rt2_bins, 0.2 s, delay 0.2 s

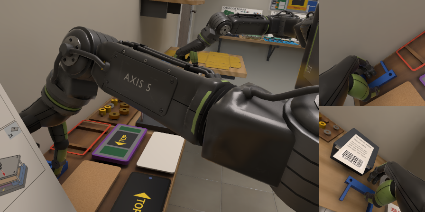R 431 -369 52, -1 0 -100, 100 -7 -1, 27, tips 15 26 125, 24 68 126, 6 68 125, -10 40 66, -22 39 60. L 577 336 39, -8 0 -100, -100 1 8, 27, tips 15 -26 125, 24 -68 125, 7 -68 125, -10 -40 66, -21 -39 60. Base. Camera 330 717 327, 15 -92 -35, -98 -20 10

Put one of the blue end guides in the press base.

0 128 128 128 128 128 128 183 128 128 128 128 128 128 128 128 128 128 128 128 128 128 128 128 128 127 128 128 128 182 128 128 128 128 128 128 128 128 128 128 128 128 128 128 128 128 128 128
